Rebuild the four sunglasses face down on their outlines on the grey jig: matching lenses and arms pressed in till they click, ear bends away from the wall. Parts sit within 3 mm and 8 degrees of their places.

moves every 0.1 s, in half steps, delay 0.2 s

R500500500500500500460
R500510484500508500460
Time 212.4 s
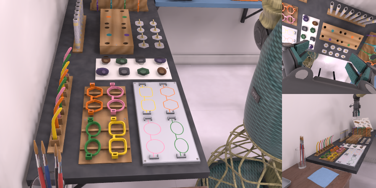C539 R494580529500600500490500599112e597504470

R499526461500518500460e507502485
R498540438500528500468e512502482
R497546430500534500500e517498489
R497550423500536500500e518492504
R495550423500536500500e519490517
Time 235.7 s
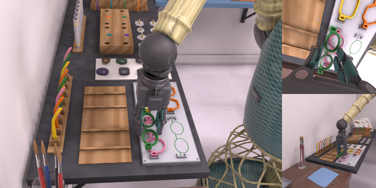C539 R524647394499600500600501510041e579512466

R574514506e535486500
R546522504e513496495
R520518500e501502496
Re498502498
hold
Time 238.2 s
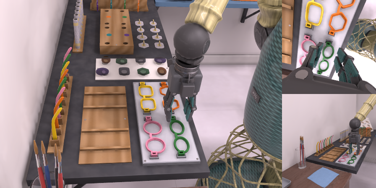C539 R536647417500600499599500511042e589504481

R489504612e508492574
R489504612e510494574
R491502615e514494575
R491502613e514496573
R490502610e517498571
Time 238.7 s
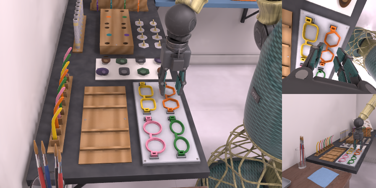C539 R533647445500600499599500511042e591502503

R489504612e519502572
R490504606502498500500e518504567
R493502587e517502553
R494500562e513502534
R497500530
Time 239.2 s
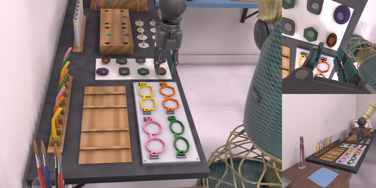C539 R530648473500600499599500512042e595503523

R498500510
hold
hold
R500516498502504500500
R500530498
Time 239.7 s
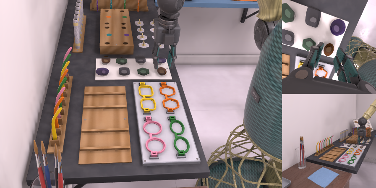C539 R530648477500600500599500512042e596503525

R498532498
R498524500500502500500
R500514502
hold
hold
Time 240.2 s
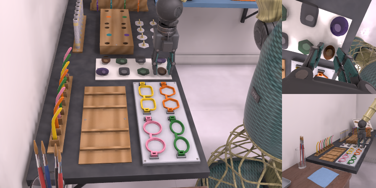C539 R529655477500600501600500509042e591504520

hold
R500500498500500500487
hold
hold
hold
R501484494e510498510
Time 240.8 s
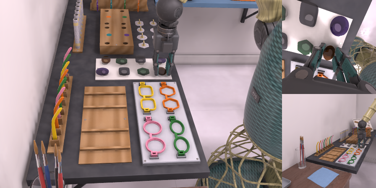C539 R529655476500600501600500509033e591504519

R502456482e531492517
R506450456e530490496
R510472420e505492458
R510494394e485496431
R509500387e480500424
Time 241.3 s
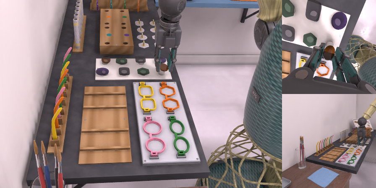C539 R531647467500600501600500509033e595502517

R511500388e482502426
R510500390e483504431
R510502390e483506429
R510502390e485508429
R511502388e486510427
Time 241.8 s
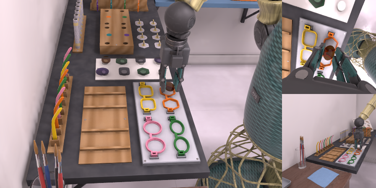C539 R534647437500600502600500509033e592502495

R510502390e487512429
R510506394e488514428
R509516404e485518431
R507526432
R503534470
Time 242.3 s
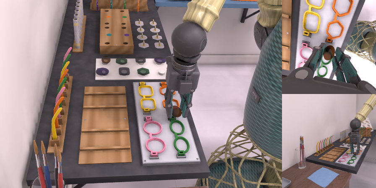C539 R537649408500600502600500509033e589506474

R501526494
hold
hold
R500502500
hold
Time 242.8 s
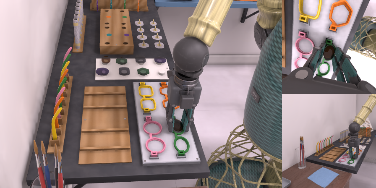C539 R537654404500600500600500509033e586508469

R500502500500498500510
R500502500500498500508
hold
R500502500
R500494502
R495472511
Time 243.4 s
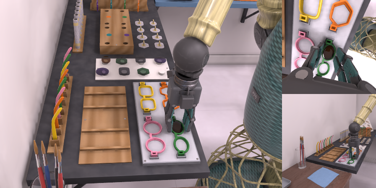C539 R537654404500600500600500510041e586508469

R490456528
R481468559e505486561
R471490586500500500512e491492568
R464502596e487494569
R466502597502498500500e489496567
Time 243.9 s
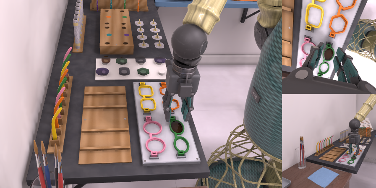C539 R534647414500600500600500510041e588505482

R468500595502498500500
R468502597
R466502597e494500564
R468502595502498500500
R466502597
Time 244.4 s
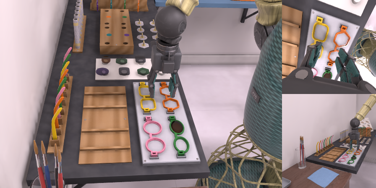C539 R523648443500600500599500511053e585505501

R466500597e498506563
R466500597e497508567
R470502588502498500500
R477500567
R485500542
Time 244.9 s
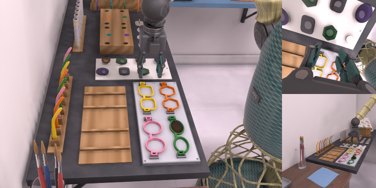C539 R514648469500600500599500512053e584507519

R491500521
hold
hold
hold
hold
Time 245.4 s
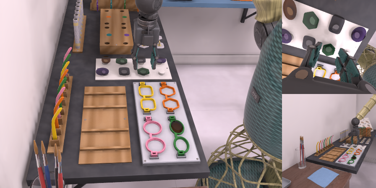C539 R512649474500600500599500513053e584507522

R498514500
R498528500498502500500
R498532500e476510499
R500524500e482508498
R502514498e490504498
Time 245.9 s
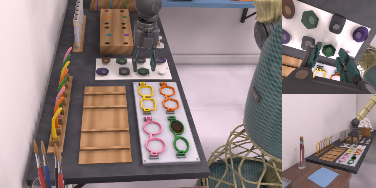C539 R512653474500600500599500512053e580508521

hold
R500500500
hold
R500498500500500500487
hold
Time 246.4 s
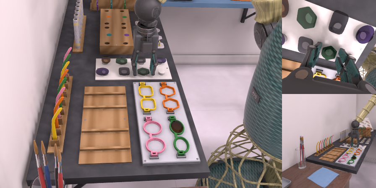C539 R512655474500600500599500512053e579509521

hold
hold
R500496498
R506472491500500500496
R515450479
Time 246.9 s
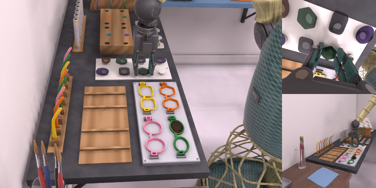C539 R512655474500600500599500512043e579509521

R535458453e539480482
R555482428500502500500e530482459
R562496414e524484446
R564500416e520488447
R557512427e511492449
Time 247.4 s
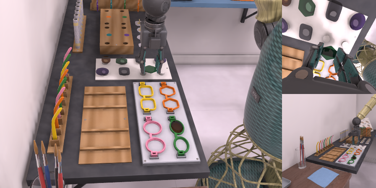C539 R521647462500600500599500511043e589504513

R547524439e499498451
R527530463e487504466
R509530488e479506483
R500518500498502500500e484506497
R500506500
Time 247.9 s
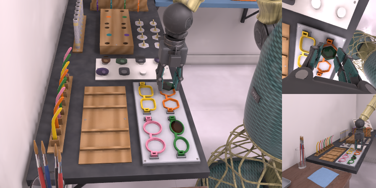C539 R533652447500600500599500511043e589503501

hold
hold
R500500502500500500510
R500500500500500500507
R500500500
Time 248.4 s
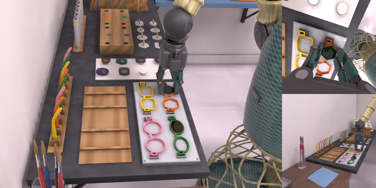C539 R533653447500600500599500510043e588503501

hold
R498496502
R488474508
R474454517
R447466537
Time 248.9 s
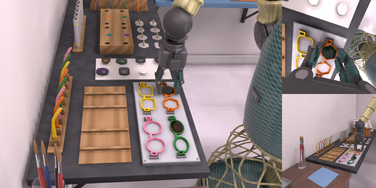C539 R532653448500600500599500510050e589503502

R420490554e461516545
R406506563e447524545
R407508565e448526540
R410504562e451526536
R411504558e454526531
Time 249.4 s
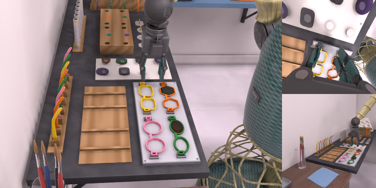C539 R511648462500600499599500510050e581507515

R426506549e464522523
R449504538502500500500e474518517
R473500519
hold
hold
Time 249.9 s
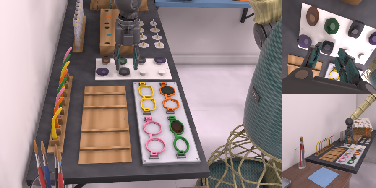C539 R494648473501600499599499510050e572513522

hold
R502514498
R502530498
R502534498502502500500
R502524498
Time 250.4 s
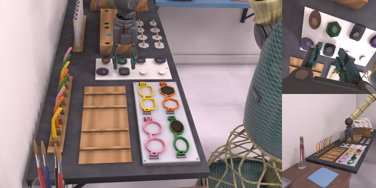C539 R495652473500600500599500510050e570513520

R502512498500500502500
R500504500
hold
hold
hold
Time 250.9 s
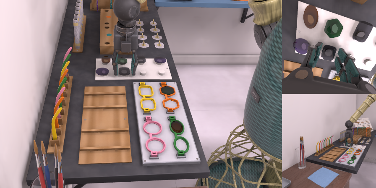C539 R495655473500600500600500509050e569514518

hold
R500500500500500500486
hold
hold
hold
R503484495
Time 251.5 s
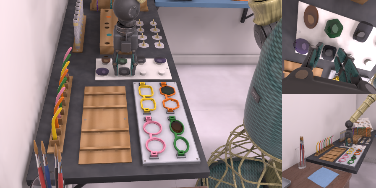C539 R495655473499600500600500509039e569514518

R509458488e526486510
R524452466
R545470438
R557490419e525482450
R560498413e520486449
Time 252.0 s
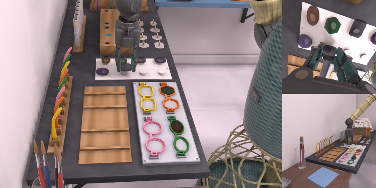C539 R498648468499600500600501509039e575510515

R557506420
R551518429
R534526448
R515530477
R503524497
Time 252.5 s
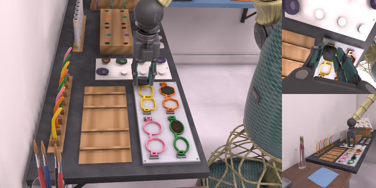C539 R514650446499600501600501510039e579507500

hold
R500502500
R500500500500498500500
hold
hold
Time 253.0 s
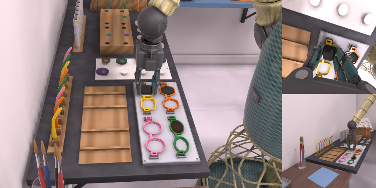C539 R514654446500600500599500510039e577508499

R500498498500500500510
R500498498500500500507
R500500500
hold
R495486505e503498513
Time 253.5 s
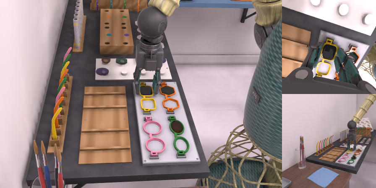C539 R514654446500600500599500510046e577508499

R483460511e512494529
R459456528e504500538
R430478546e475514539
R409500558500502500508e452526539
R402508562e449530536
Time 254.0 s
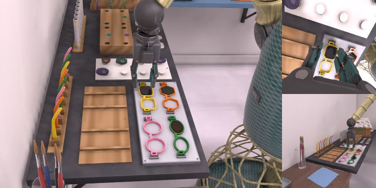C539 R508647450499600500599501510046e576509507

R406504561e449532534
R407502559e452534532
R416504553e457530525
R435504543e467524517
R459502526e479514510
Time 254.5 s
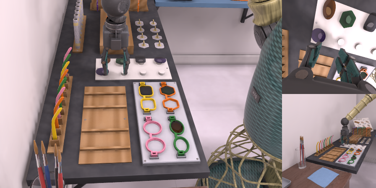C539 R482648466500600499600500509054e562517517

R483500511e493506503
hold
hold
hold
hold
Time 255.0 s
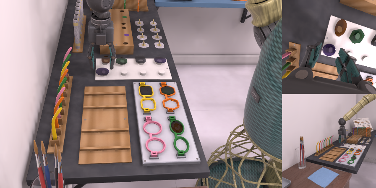C539 R475648471500600500600500509054e560519518

R500516498
R500530498500500498500
R500534498
R500526500
R502512500
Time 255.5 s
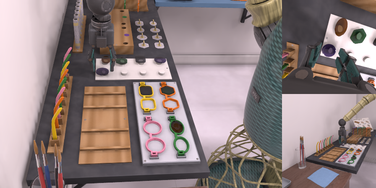C539 R475653471501600500600499509054e557521517

R502504500
hold
hold
R500498500500500500487
hold
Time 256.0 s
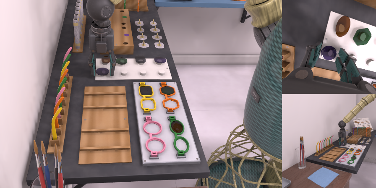C539 R475655471500600500600500509054e556522516

hold
hold
R500496498
R506472491e514490503
R513450478e527480498
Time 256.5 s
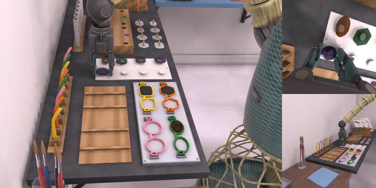C539 R475655471501600500600500509045e556521516

R532458450e530476476
R549482421e525478454
R555496408e521480443
R557498408e519484445
R557500410e520486447
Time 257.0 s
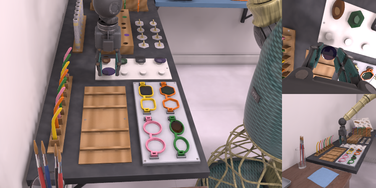C539 R485647455500600501600500509045e563516508

R559500411e520488445
R557500408e521488443
R557500408e519492443
R557500408e521494443
R557498408e521494443
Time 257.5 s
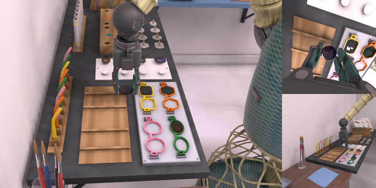C539 R501647431500600501600500509045e570512491

R557498408e521496443
R555502412e521498443
R551512419e515504444
R542522433e507508450
R523530460e495510466
